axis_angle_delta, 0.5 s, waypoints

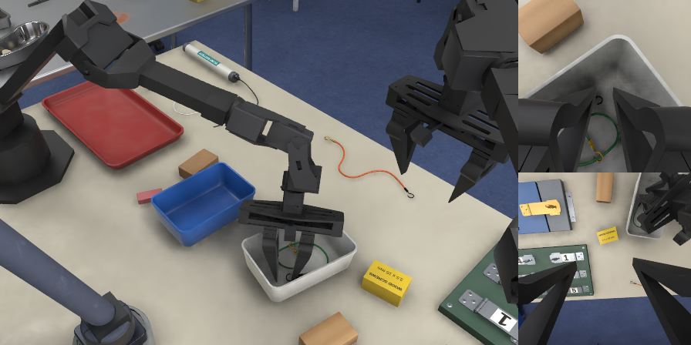R 366 -190 224, -3 0 -100, 1 100 0, 66. L 248 -68 19, -36 -26 -90, -60 80 1, 19. Camera -96 -373 635, 51 54 -67, 73 -68 1

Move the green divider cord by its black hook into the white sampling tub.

right rotation: -0.29 -0.42 0.86 0.4
left position: 0.3 0.4 2.0; rotation: 0.57 0.43 0.70 0.4; gripper: 1.9
